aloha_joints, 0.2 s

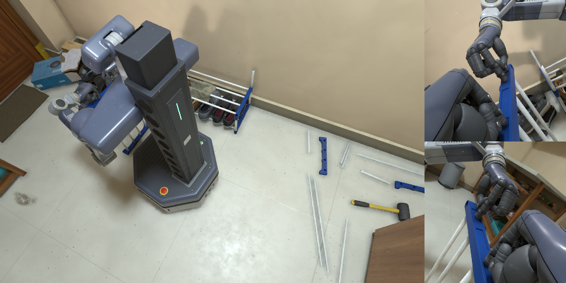R joints 48 36 -47 99 86 -87 -47, 443 -92 574, 3 45 -89, 25 86 44, 0, tips 21 43 80, 19 38 121, 6 44 74, -10 40 67, -22 38 60. L joints 11 25 -17 103 66 -91 -43, 434 3 574, 4 -45 -89, -25 86 -45, 0, tips 21 -42 81, 20 -34 118, 7 -43 74, -10 -40 66, -23 -39 60. Torso joints 169. Base. Camera -592 334 1586, 31 -37 -88, -82 -56 -5
[0.193, 0.443, -0.288, 1.798, 1.146, -1.583, -0.749, 0.00, 0.021, -0.042, 0.081, 0.020, -0.034, 0.118, 0.007, -0.043, 0.074, -0.010, -0.040, 0.066, -0.023, -0.039, 0.060, 0.835, 0.620, -0.828, 1.729, 1.507, -1.513, -0.825, 0.00, 0.021, 0.043, 0.080, 0.019, 0.038, 0.121, 0.006, 0.044, 0.074, -0.010, 0.040, 0.067, -0.022, 0.038, 0.060, 0.169, 0.000, 0.000, 0.000]

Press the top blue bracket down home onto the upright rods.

[0.189, 0.458, -0.288, 1.803, 1.144, -1.592, -0.729, 0.00, 0.021, -0.044, 0.081, 0.023, -0.024, 0.112, 0.007, -0.043, 0.074, -0.010, -0.040, 0.067, -0.022, -0.039, 0.060, 0.828, 0.634, -0.822, 1.734, 1.509, -1.517, -0.807, 0.00, 0.022, 0.044, 0.080, 0.022, 0.028, 0.116, 0.006, 0.044, 0.074, -0.010, 0.040, 0.067, -0.022, 0.038, 0.060, 0.170, 0.000, 0.000, 0.000]
